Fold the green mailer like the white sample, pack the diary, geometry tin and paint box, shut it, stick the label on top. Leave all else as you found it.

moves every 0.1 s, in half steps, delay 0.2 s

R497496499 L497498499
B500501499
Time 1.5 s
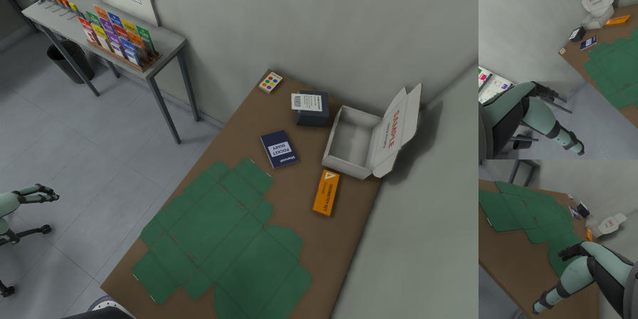C565 R475675203500600500545500589081t513490603i518589604m503590605e473575135 L397623275500600500455500411081t513510603i518411604m503410605e315586276

B501505495
B502510490
B504514486
B505519482
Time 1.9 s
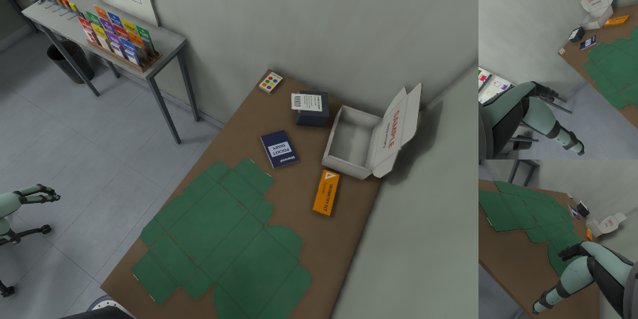C565 R474676203500600500546500589081t513490603i518589604m503590605e470575135 L398623275500600500454500411081t513510603i518411604m503410605e315586278

B506524477
R497496499 B507528472
B508532468
B510536464
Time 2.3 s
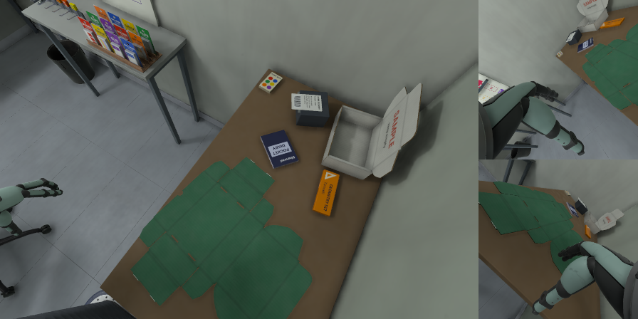C565 R468675201500600500552500585081t513490603i518589604m503590605e461575134 L397623279500600500448500415081t513510603i518411604m503410605e315586287

B511540460
B512544456
B513547453
B514551449
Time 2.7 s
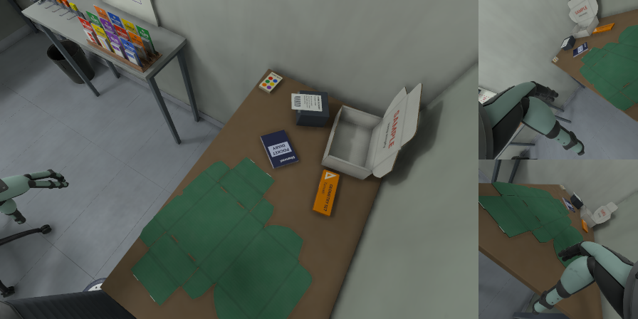C565 R459675199500600500562500578081t513490603i518589604m503590605e443575133 L398623285500600500438500422081t513510603i518411604m503410605e318586303

B515554446
B516557443
B517559440
B518561438
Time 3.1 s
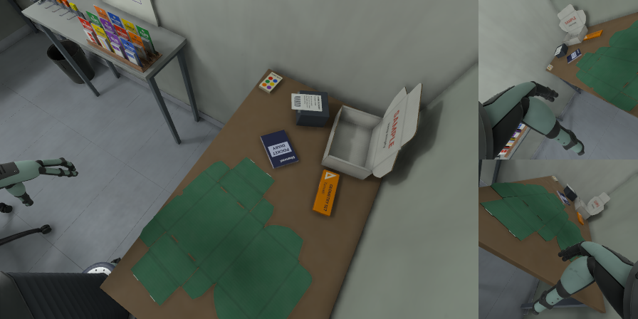C565 R447675198500600500574500567081t513490603i518589604m503590605e420575136 L401623293500600500426500433081t513510603i518411604m503410605e325586325

B519564436
B519566434
B520567432
L496496502 B520568431
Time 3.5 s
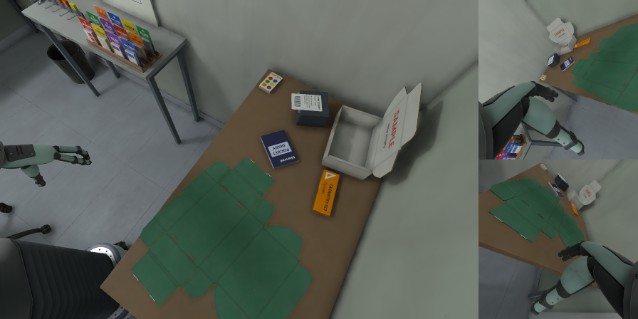C565 R432675200500600500586500551081t513490603i518589604m503590605e394575144 L406623302500600500414500449081t513510603i518411604m503410605e337586348

B521570430
B521571430
B521570429
B521570429
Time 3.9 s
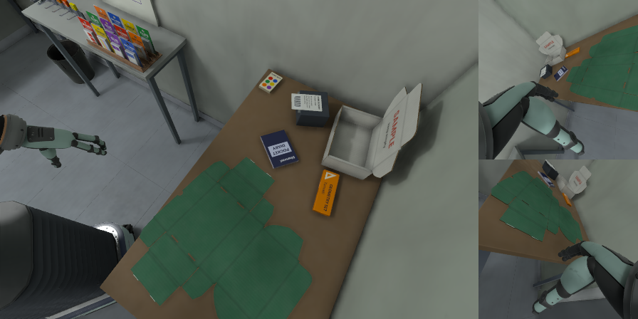C565 R417675206500600500595500531081t513490603i518589604m503590605e367575159 L413623311500600500405500469081t513510603i518411604m503410605e356586370

B521570430
B521569430
B520568431
B520568432
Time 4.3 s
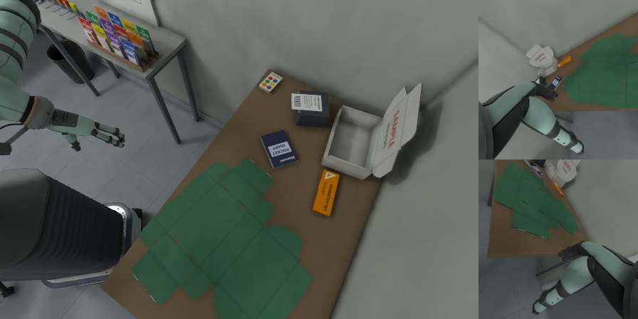C565 R402675214500600500600500510081t513490603i518589604m503590605e344575180 L422623318500600500400500490081t513510603i518411604m503410605e379586388

B520566434
B519564436
B518562438
B517559440
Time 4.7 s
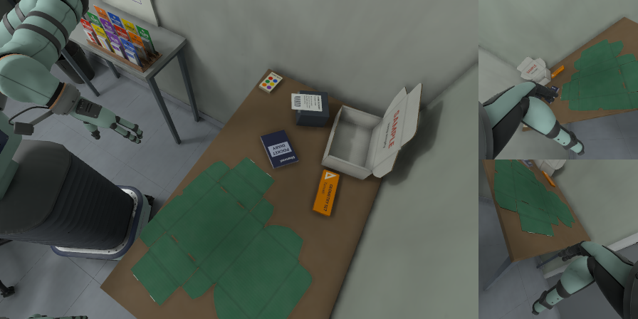C565 R391675225500600500599500489081t513490603i518589604m503590605e327575203 L431623323500600500401500511081t513510603i518411604m503410605e404586400

B516557443
B515554446
B515551448
B514548452
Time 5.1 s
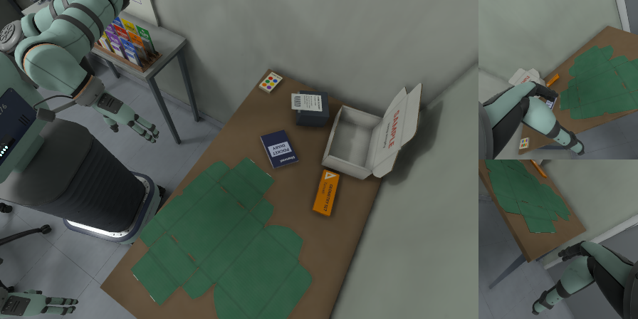C565 R384675236500600500596500471081t513490603i518589604m503590605e316575226 L440623325500600500404500529081t513510603i518411604m503410605e427586406

B512545456
B511541459
B510536463
B508532467
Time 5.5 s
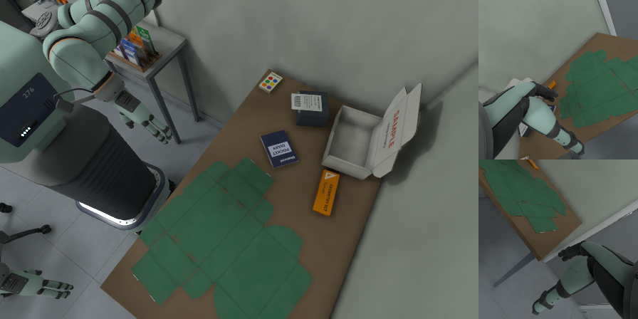C565 R379675246500600500591500458081t513490603i518589604m503590605e311575245 L448623326500600500409500542081t513510603i518411604m503410605e446586407

B507528472
B506524476
B505520481
B504515485
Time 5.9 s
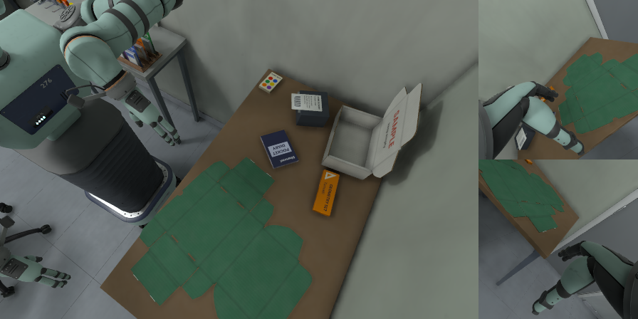C565 R377675252500600500587500450081t513490603i518589604m503590605e309575258 L452623325500600500413500550081t513510603i518411604m503410605e458586407

B503510490
B501506495
hold
hold
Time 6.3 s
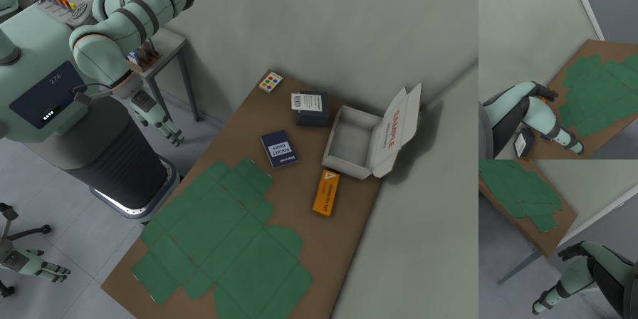C565 R377675255500600500585500447081t513490603i518589604m503590605e308575263 L455623325500600500415500553081t513510603i518411604m503410605e463586407

hold
hold
hold
hold
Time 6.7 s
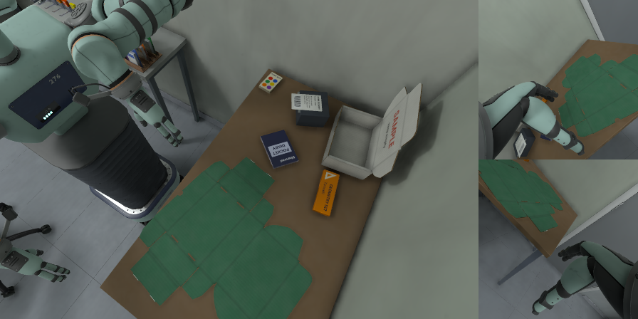C565 R376675254500600500585500447081t513490603i518589604m503590605e308575263 L454623325500600500415500553081t513510603i518411604m503410605e463586407

hold
hold
L498498501
L502502495494500502500
L509512479487500505500
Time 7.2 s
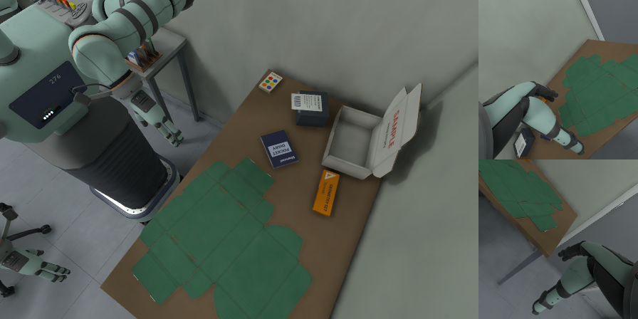C565 R376675254500600500585500447081t513490603i518589604m503590605e308575263 L454623325500600500415500553081t513510603i518411604m503410605e462586407

L515520463480500508500
L523530450471500514500e523574488
L530536440463500515500e526596489
L541544436455498516500e524616495
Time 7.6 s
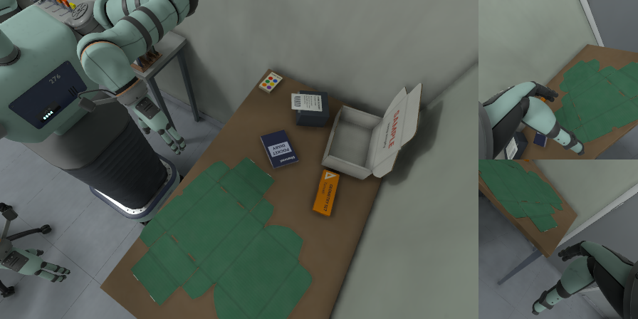C565 R376675254500600500585500447081t513490603i518589604m503590605e308575262 L456626318495599489415501553081t513510603i518411604m503410605e466596405

L556550441449494519500e517632504
L571556452446488516500e506642510
L585564470446482511500e493650520
L597574493451478507500e480654530
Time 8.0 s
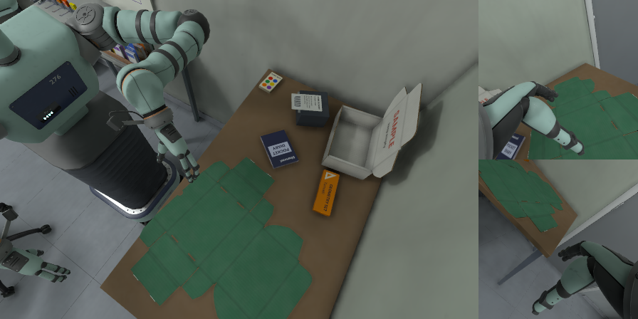C565 R376675254500600500585500447081t513490603i518589604m503590605e308575263 L467637303483589457413507549081t513510603i518411604m503410605e469622405

L602584517456476503500e464646539
L601594541462472498500e453636543
L591598560472472494500e445618546
L576598569482474492500e442600543
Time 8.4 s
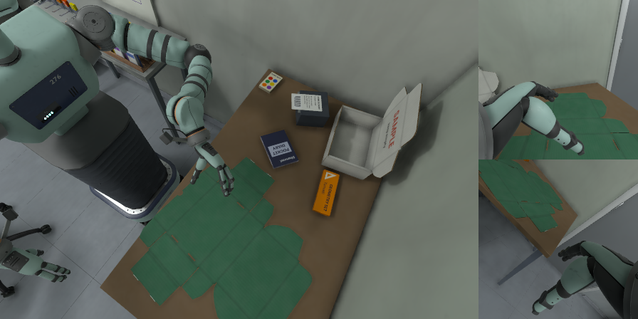C565 R376675254500600500585500447081t513490603i518589604m503590605e308575263 L488653302488568427406516530081t513510603i518411604m503410605e463653413

L558590569488476492500e444582538
L541574563493482492500e454562530
L525552546497488493500
L512526525498492496500
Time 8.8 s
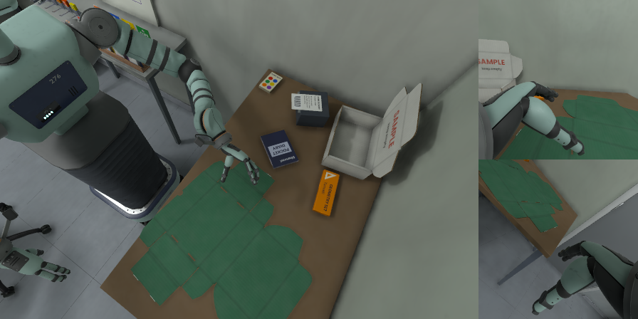C565 R376675255500600500585500447081t513490603i518589604m503590605e308575263 L504674315505558419403523511081t513510603i518411604m503410605e452670422

L504508509
L499500503
hold
hold
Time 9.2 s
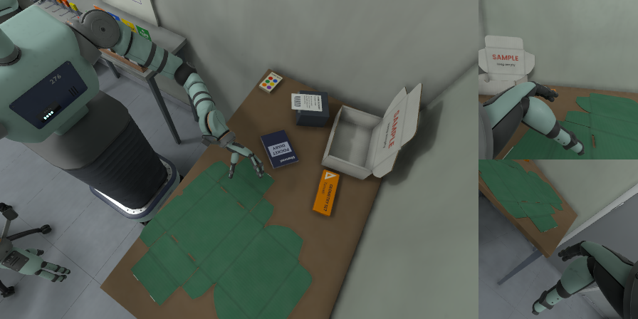C565 R376675255500600500585500447081t513490603i518589604m503590605e308575263 L507679320510557419403525506081t513510603i518411604m503410605e449673424

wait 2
L497494503
hold
L499494503
hold
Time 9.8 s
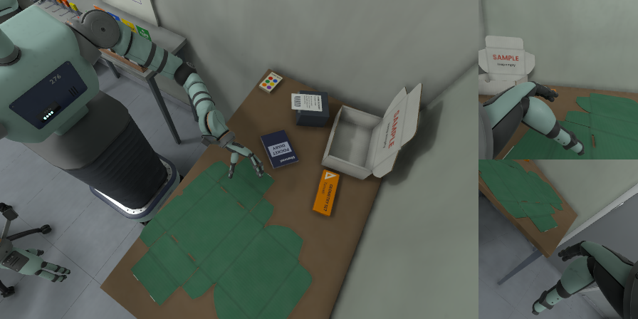C565 R376675255500600500585500447081t513490603i518589604m503590605e308575263 L507679320510557419403525506081t513510603i518411604m503410605e449673424

hold
hold
R500496500
R505496496500502496500
R515496489500504489500
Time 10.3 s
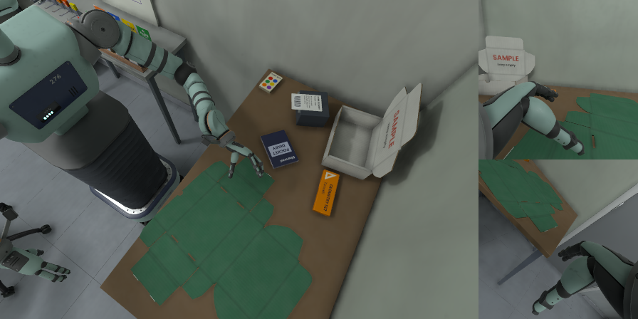C565 R376675254500600500585500447081t513490603i518589604m503590605e309575263 L507679320510557419403525506081t513510603i518411604m503410605e449673424

R527496482500508483500
R538496476499510477500
R546496470501514470500
R555496467503518464500
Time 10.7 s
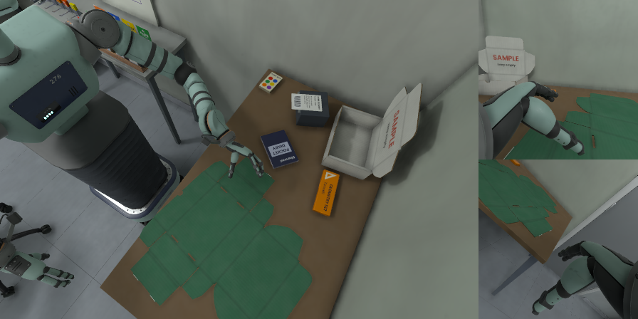C565 R383675250512599500582490443081t513490603i518589604m503590605e304583258 L507679320510557419403525506081t513510603i518411604m503410605e449673424

R562498466504520462500
R569500468505522459500e487642462
R575502472507526458500e504652468
R581506482509526459500e521656478
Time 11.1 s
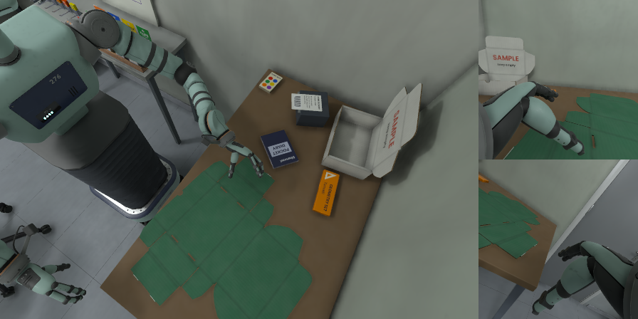C565 R398675242539592499566471431081t513490603i518589604m503590605e299608249 L507679320510557419403525506081t513510603i518411604m503410605e449673424

R583510492514526460500e540656492
R586510504515526462500e556650505
R586512515516526465500
R584510526518522469500
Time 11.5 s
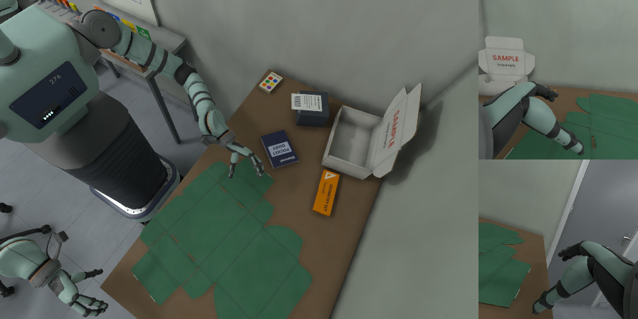C565 R417677240564577498541463417081t513490603i518589604m503590605e307641247 L507679320510557419403525506081t513510603i518411604m503410605e449673424

R580506537517520474500
R573502541515516479500
R563500543515512483500e575566536
R552498542512510487500e563548533
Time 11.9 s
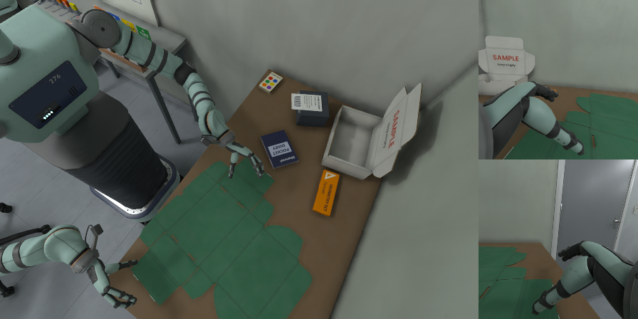C565 R435679246577564496521469407081t513490603i518589604m503590605e324665254 L507679320510557419403525506081t513510603i518411604m503410605e449673424

R538498534509508490500e549536530
R522496523506504493500e532522521
R509496511503502497500e517510510
R502496504e507502501
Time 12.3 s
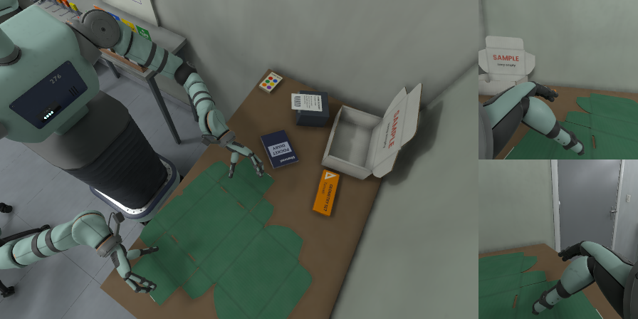C565 R444679253581558496513475404081t513490603i518589604m503590605e334673260 L507679320510557419403525506081t513510603i518411604m503410605e449673424

hold
hold
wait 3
R496494502
hold
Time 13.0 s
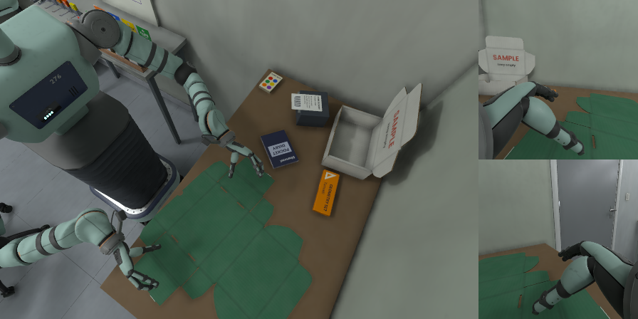C565 R445679254582558496513475404081t513490603i518589604m503590605e335673261 L507679320510557419403525506081t513510603i518411604m503410605e449673424

hold
hold
R528520478 L526522479
R554546457 L551548455
R550560458e538496504 L548560459
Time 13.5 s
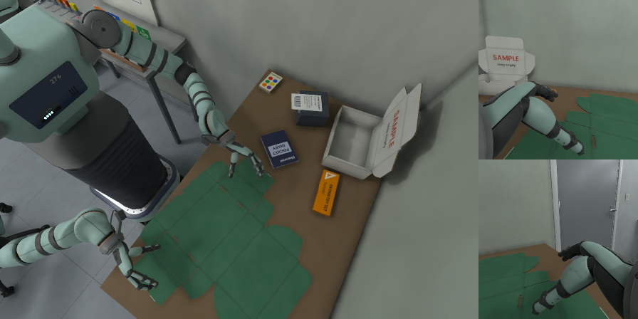C565 R445679253582557496513475404081t513490603i518589604m503590605e336673261 L508679320510557419403525506081t513510603i518411604m503410605e450673421

R532558472e526500506 L531558475
R511540491499500498500e514506507 L513540490
R500522500 L501522502
R499514503 L497514503
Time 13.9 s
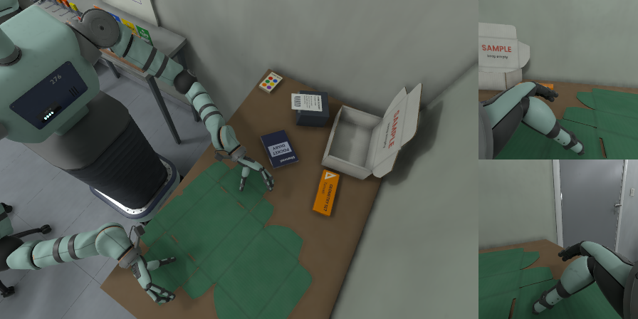C565 R455692245582557496513475404081t513490603i518589604m503590605e342674262 L517693312510557419403525506081t513510603i518411604m503410605e450672411

R501518502 L498520501
R502516499t495499499 Lt495502499
Rt491498499 L501512497t491503499
hold
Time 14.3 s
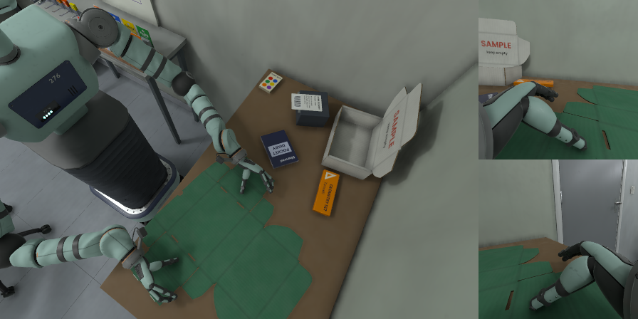C565 R454695245582557496513475404081t520491604i518589604m503590605e342674263 L516695312509557418403525506081t521509604i518411604m503410605e449673410

R503508501t488498499 Lt488503499
Rt486498499 Lt487503499
R503506501t485498499e502520521 Lt485503498
Rt484498498e501536539 Lt484503498
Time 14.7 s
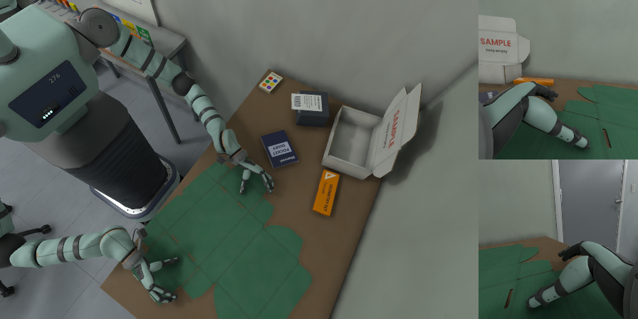C565 R454695245582557497513476404081t522490604i518589604m503590605e342674263 L517695312509557418403524506081t522510604i518411604m503410605e450672410

Rt482498498e502542547 Lt483503498
Rt481499498e504534542 Lt481503497
Rt480499498 L500510500502500495500t480503497
Rt478498497 Lt479503497
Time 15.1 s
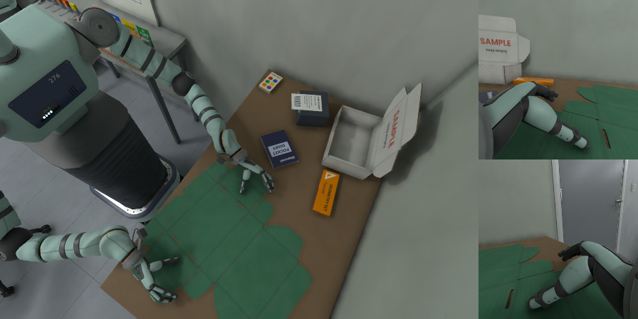C565 R455695245582557497513477404081t520490603i518589604m503590605e342681270 L517695312509557418403523506081t521510604i518411604m503410605e450672410

Rt477498496 L500510500
Rt476498496 Lt477503496
Rt475498495 Lt475503495
R493510505494498502500t475498495 L490510508502498495500t474503495
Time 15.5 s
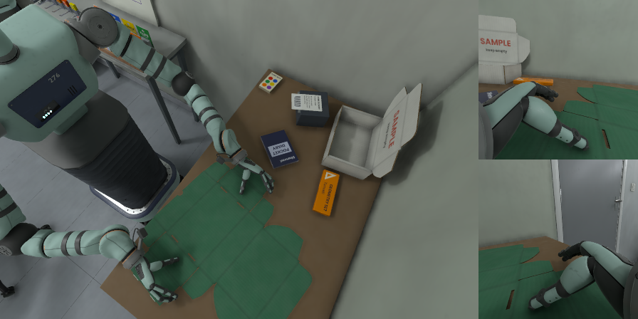C565 R455695245583556497512477404081t519490604i518589604m503590605e342681271 L517695312509557418403523506081t520510604i518411604m503410605e450672410

R482512514494494502500t474498495 L472512527502494495500t473503494
R472510522493492503500t474496494 L457512543502492495500
R468510528493492503500t472494493 L451512548504494494500t473509492
R469510530494492502500t471492492 L452512546504494494500t473510492e455538544
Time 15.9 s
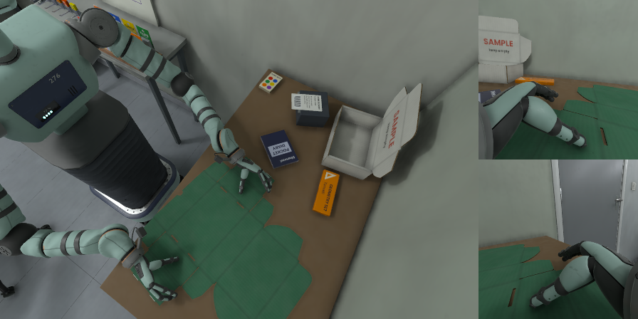C565 R453695247583556499514477404081t520494605i518589604m503590605e339682271 L513695315511556418403523503081t519504605i518411604m503410605e444678415

R472512527494492502500t472493491 L455514542504494494500t474510492e454534540
R473514524494490502500t473492491 L455516542502494495500t474510491e451532539
R472514527493490503500t473491491 L454514545502494495500t474511491
R470514527493492503500t474489490 L452512546504494494500t474512491
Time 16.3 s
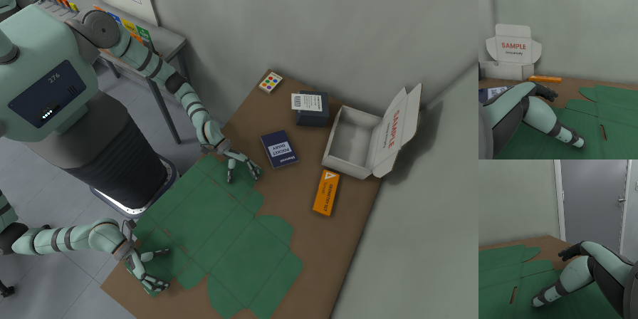C565 R447694254583556503519477405081t516494605i518589604m503590605e331683271 L503694325516557419403523498081t518507604i518411604m503410605e435685424

R471514529494492502500t475489490 L453512543504494494500t472511490
R473514528494490502500t475488490e467498498 L453514543504494494500t471510490
R473514528493490503500t474488490e467496498 L453514543505494496500
R477512522t476488490e473500502 L464514534505494496500t471509490
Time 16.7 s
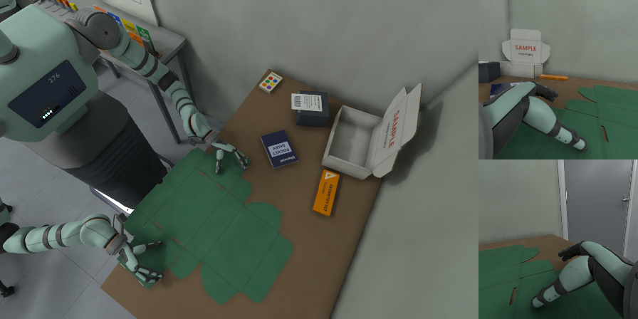C565 R440694259582556508525477406081t517492604i518589604m503590605e325683271 L493694334520556420403524492081t518510604i518411604m503410605e424690431

R490512513494496500500t475488490 L483514518t470509489
Rt478489491
Lt470508489
Rt479491492
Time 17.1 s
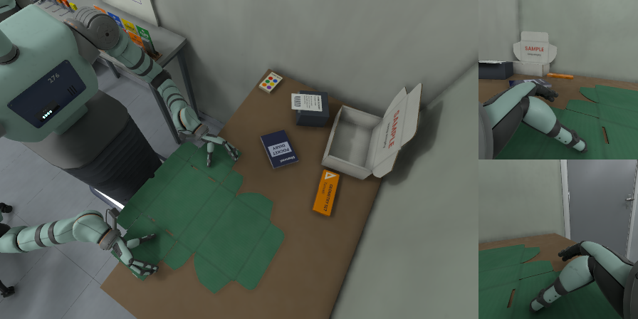C565 R437694263582556511528477407081t517487603i518589604m503590605e322682271 L487694339523557421403523488081t517511603i518411604m503410605e419692434

R506494498494498502500t490504501i500495501m500495500 L490500496t489501499
R517460489501498502500t494506502 L475474486507504495500t494491503i500506502m500503501
R526440479514498498500t498508503i500495501m500495500 L456466471506506500500t498478504i500513503m500508501e499504481
R526448474535496496500i500496500m500495500 L433474458506506504500t503466503i499521504m500512501e486508467
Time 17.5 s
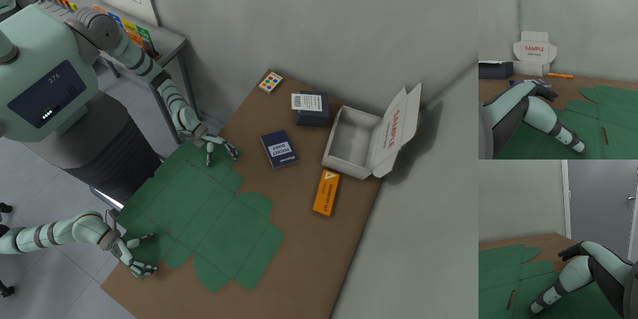C565 R438693262581557512529478407081t511486602i518586605m503587605e323681269 L485693339522558421403522489081t512511603i518411604m503411605e418693433

R525462472550496495500t502505501 L420488453507506508500t503473502m500511500e474512457
R527470470554496495500t501505500m500497500 L417496450506506510500t501515498i500491498m500497499e469514450
R529474471555494497500t501503501i500499500 L420498446505506511500m500493499e473512449
R531476470555494497500t500510502i500493501m500496500 L422498447505508511500e495502457
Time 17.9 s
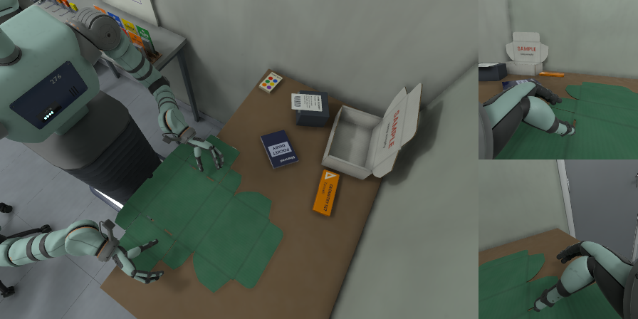C565 R445683257582548530531506405074t512495605i518581605m503582605e329673260 L471689329516562424402518494042t513481607i517430608m503423606e413695424

R531476470555496497500t500502500i500499500m500499500 L432508456506506510500e518494475
R530478473555496497500t500508500i500495500m500497500 L449526471505504507500e513496488
R534482473553494498500t500513500i500492500m500496500 L472534483502504504500e499500498
R542488470549496497500t500496499i500504500m500502500 L487532495e498500505
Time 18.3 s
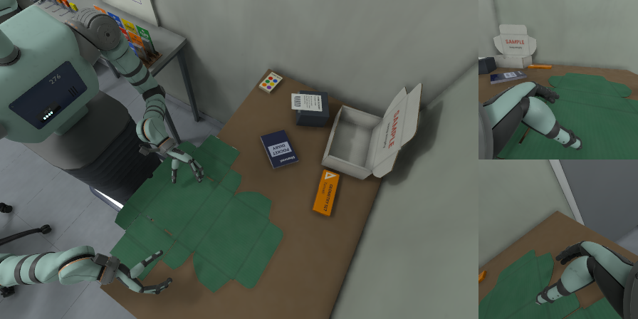C565 R452677250582529550535543417064t513501606i518577606m504579605e335663253 L455691318508566426401511499079t512506604i518415606m503415605e413696417

R552500468542498498500 L496522502
R562516466536498498500i500507499
R560534473525498498500 Lt495500500
R545550488514498498500 Lt493500500
